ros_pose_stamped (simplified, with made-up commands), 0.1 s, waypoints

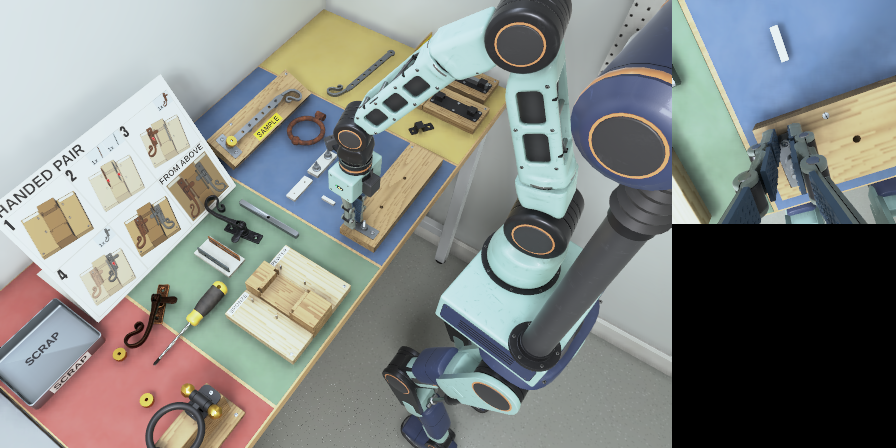R 363 102 43, 0 0 -100, 4 -100 0, 13. Base. Camera -68 633 1045, 37 -41 -83, -74 -67 -1
pose: {position: {x: 0.3630, y: 0.1022, z: 0.0428}, orientation: {x: -1.000, y: -0.018, z: 0.002, w: 0.000}}
gripper: {position: 0.0126}
base: {forward: 0.0000, left: 0.0000, turn_left: 0.000}

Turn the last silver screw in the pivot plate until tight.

pose: {position: {x: 0.3618, y: 0.1051, z: 0.0418}, orientation: {x: -0.966, y: -0.259, z: 0.002, w: 0.000}}
base: {forward: 0.0001, left: 0.0002, turn_left: 0.000}
